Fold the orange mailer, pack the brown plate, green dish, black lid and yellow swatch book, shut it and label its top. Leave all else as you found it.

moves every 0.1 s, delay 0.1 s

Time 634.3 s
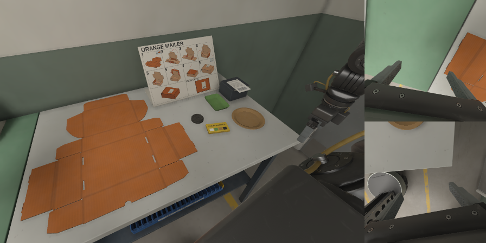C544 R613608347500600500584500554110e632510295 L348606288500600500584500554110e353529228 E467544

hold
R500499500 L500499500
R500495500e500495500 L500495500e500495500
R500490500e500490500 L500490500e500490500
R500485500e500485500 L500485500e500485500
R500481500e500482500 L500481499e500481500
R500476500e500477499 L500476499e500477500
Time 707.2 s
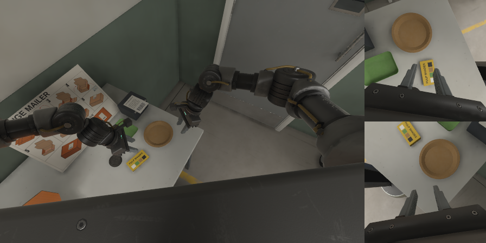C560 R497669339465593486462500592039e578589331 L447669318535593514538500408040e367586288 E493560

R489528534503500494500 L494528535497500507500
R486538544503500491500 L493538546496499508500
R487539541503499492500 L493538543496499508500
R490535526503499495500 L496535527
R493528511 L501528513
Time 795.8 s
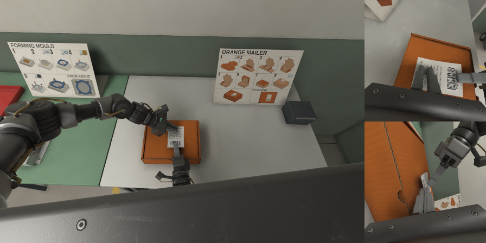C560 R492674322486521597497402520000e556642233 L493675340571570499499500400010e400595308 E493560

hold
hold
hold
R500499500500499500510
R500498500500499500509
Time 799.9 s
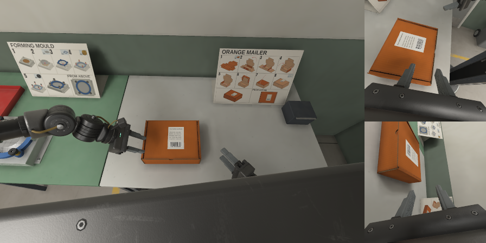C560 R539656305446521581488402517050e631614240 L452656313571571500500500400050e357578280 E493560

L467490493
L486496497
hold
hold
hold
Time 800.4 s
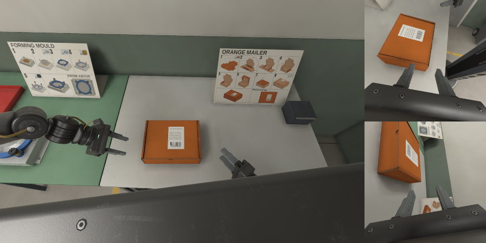C560 R539656305446521581488402517050e631614240 L443654311571571500500500400050e352574275 E493560

hold
hold
hold
hold
hold
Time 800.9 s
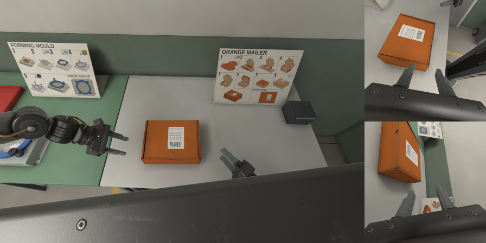C560 R539656305446521581488402517050e631614240 L443654311571571500500500400050e353574275 E493560

hold
hold
hold
hold
hold
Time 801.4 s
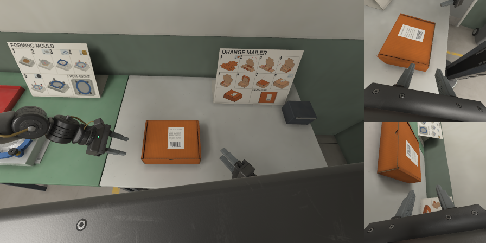C560 R539656305446521581488402517050e631614240 L443654311571571500500500400050e353574275 E493560

hold
hold
hold
hold
hold
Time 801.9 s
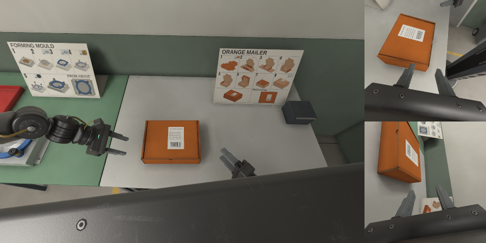C560 R539656305446521581488402517050e631614240 L443654311570571500500500400050e352574275 E493560

done
